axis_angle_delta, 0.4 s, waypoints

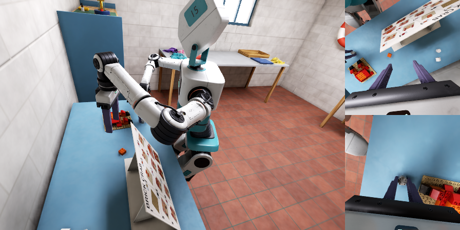R 366 -76 781, 0 0 -100, 87 50 0, 30. L 418 340 1075, 0 0 -100, 0 100 0, 74. Base. Camera 201 873 1533, -4 -81 -58, -99 -4 12

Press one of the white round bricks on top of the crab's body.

right position: 0.0 0.0 1.0; rotation: 0.11 -0.04 -0.99 0.3; gripper: 0.0
left position: 0.1 0.0 0.0; rotation: 0.38 0.24 0.89 0.8
base: 0.0 0.0 0.0
